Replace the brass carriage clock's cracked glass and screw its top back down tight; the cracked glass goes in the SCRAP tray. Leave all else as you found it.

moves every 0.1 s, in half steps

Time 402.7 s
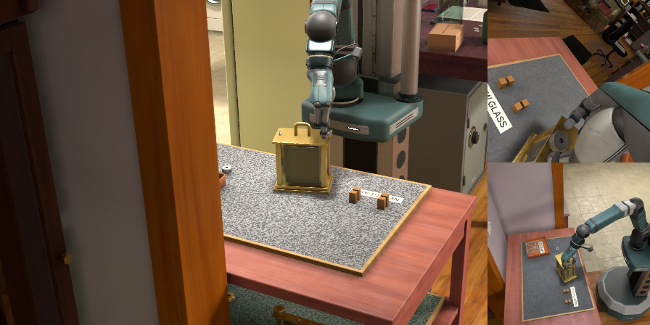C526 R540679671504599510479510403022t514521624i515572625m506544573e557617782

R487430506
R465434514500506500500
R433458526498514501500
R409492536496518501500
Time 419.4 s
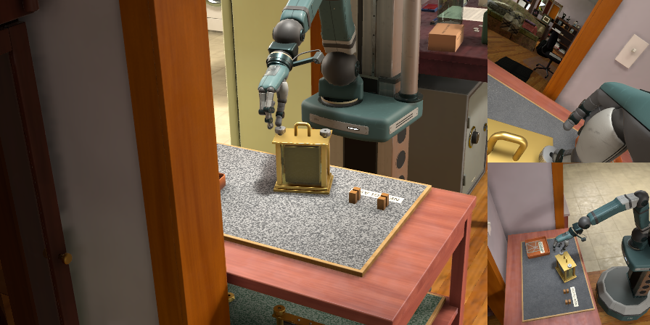C526 R512676675502595468447474420015t510527624i515570626m506543574e555612796

R515504490502498499500t504492501
R512504487502498499500t505493501
R507504483t506493501
R501506483t506495501
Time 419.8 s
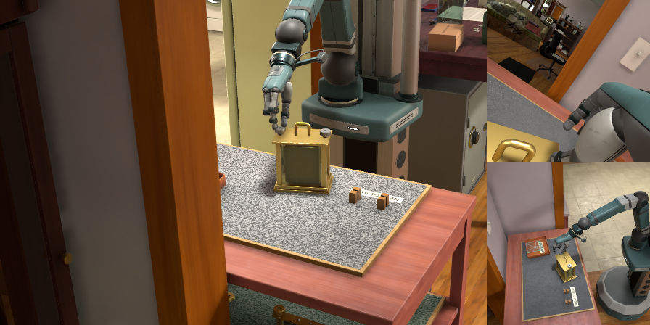C526 R514676673503595468448474418020t512522624i515570626m506543574e555613794

R496506483t506496501
R493508485t506498501
R488508489t505500500
R483508493499504498500
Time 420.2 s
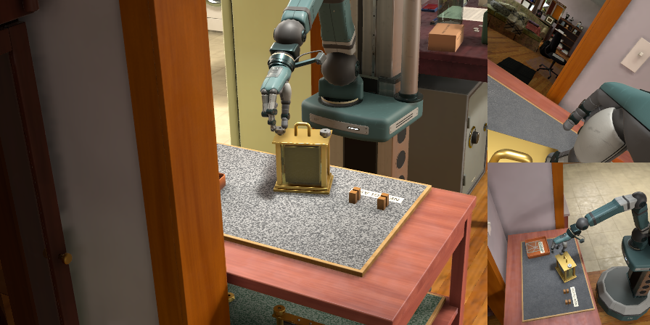C526 R512675670503595469448475418023t516519625i515570626m506543574e554613792

R482508500t503502500
R483508504498504501500t501503500
R487508509t499504500
R489508512500502500500t496503500
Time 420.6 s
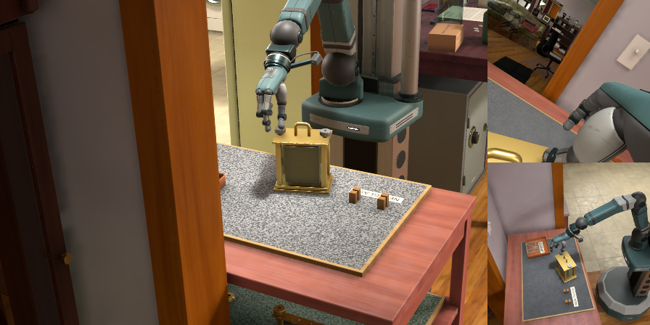C526 R510676671502595468446474420020t521522625i515570626m506543574e553613792

R492506515500502500500t495502500
R497506515t494500500
R503504516t493498500
R508504512t493496500
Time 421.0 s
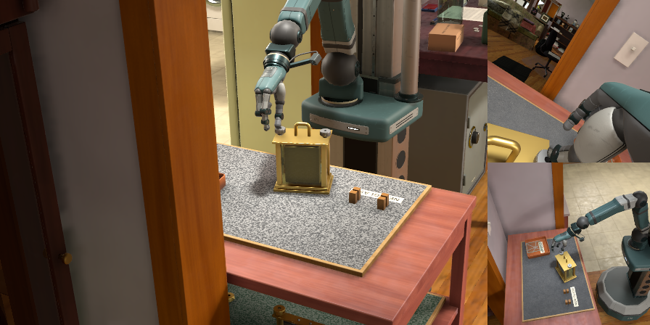C526 R509676674502595468446474420014t517528624i515570626m506543574e554613794

R511502509t495494500
R515502505500498500500
R516502500500498500500t498492501
R516502494500498500500t499492501
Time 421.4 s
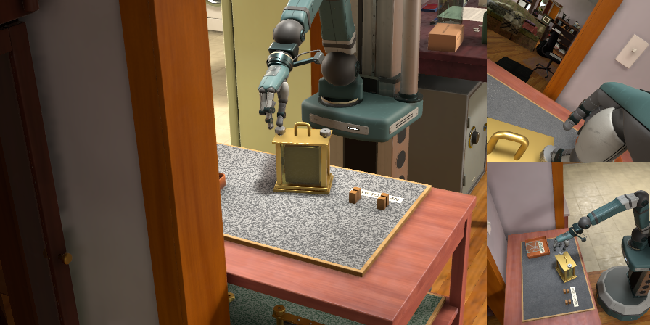C526 R512676675502595467447474420016t512526623i515570626m506543574e555612796

R514502488502498499500t501492501
R511504485502498499500
R507504483500498500500t504494502
R501504483t505496502
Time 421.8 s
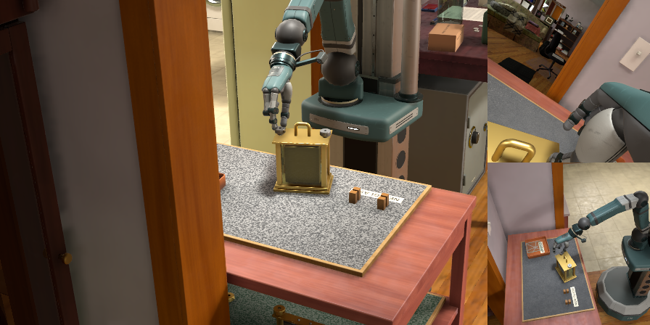C526 R514676672503595468448474418021t510521624i515570626m506543574e555613794

R497506484t506497501
R493508485t506499501
R488510489499502498500t506501500
R483510496499504498500t506502500
